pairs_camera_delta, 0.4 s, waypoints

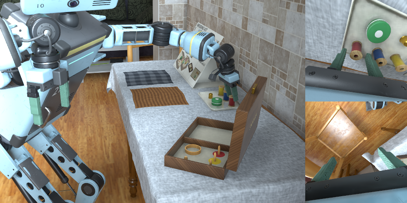R -258 23 956, 1 93 37, 34 -35 87, 110. L 358 -25 1675, 26 86 43, -29 -36 89, 50. Base. Camera 658, -1 -93 -37

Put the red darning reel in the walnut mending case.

R: position x=+0 y=+0 z=+0 | L: position x=+0 y=+1 z=+1 rotation rx=+0.0 ry=+0.0 rz=-0.1 grip=-26 | base forward=+0 left=+0 turn_left=+0.0
